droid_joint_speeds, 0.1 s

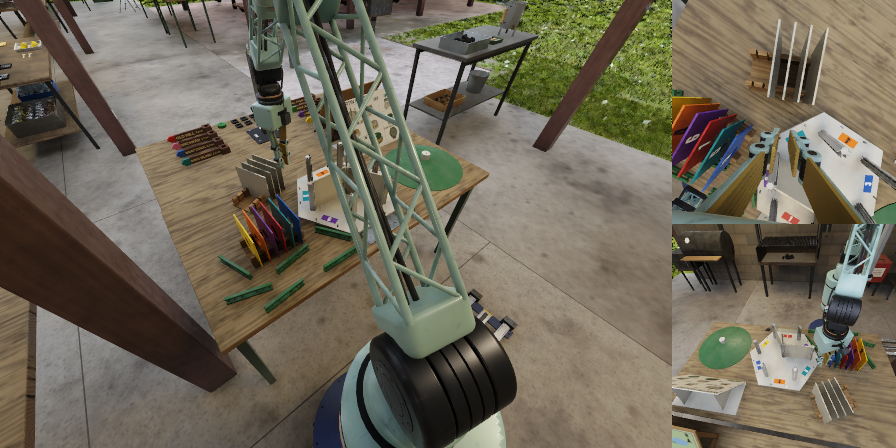R joints 13 47 85 -1 49 -38, 886 -207 236, -2 0 -100, 42 -91 0, 18. Torso joints 160. Base. Camera 42 163 848, 53 -40 -74, -61 -80 0

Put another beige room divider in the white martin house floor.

[-0.20, 0.22, -0.43, 0.02, 0.21, 0.22, 0.90, 0.000, 0.000, 0.000, 0.00]
